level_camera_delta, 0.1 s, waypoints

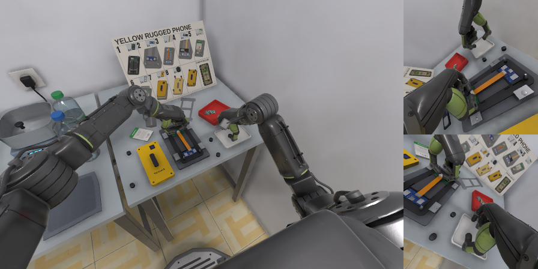R 94 501 439, 0 100 0, -48 0 88, 18, tips 17 23 107, 17 70 108, 6 43 74, -10 40 66, -21 39 60. L -92 512 459, 7 100 0, -88 6 -46, 1, tips 18 -34 106, 19 -56 108, 7 -45 64, -10 -43 57, -22 -42 52. Base. Head -23 49. Camera 537, 0 76 66, 100 0 0

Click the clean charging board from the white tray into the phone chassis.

R500500501500500500499t500500500i500500500m500500500r500500500l500500500 L501501501498502499499t500496498i500504498m500500500r500500500l500500499 B500501500
